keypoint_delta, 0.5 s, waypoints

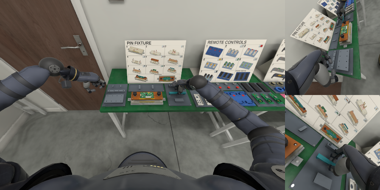R 248 516 430, 0 100 0, -1 0 100, 11, tips 15 33 124, 23 59 125, 6 59 125, -10 40 62, -21 40 56. L -262 423 367, 0 100 0, -81 1 -58, 11, tips 18 -28 106, 17 -66 108, 7 -43 74, -10 -40 66, -21 -39 59. Base. Head 0 52. Camera 1347, 0 79 62, 100 0 0

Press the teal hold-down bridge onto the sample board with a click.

R500492500500500511500500490t502519493i498489496m500490496r500501495l500500497 L500500500496500497504500503t500500500i500500500m500500500r500500500l500500500 B500500500 E499500
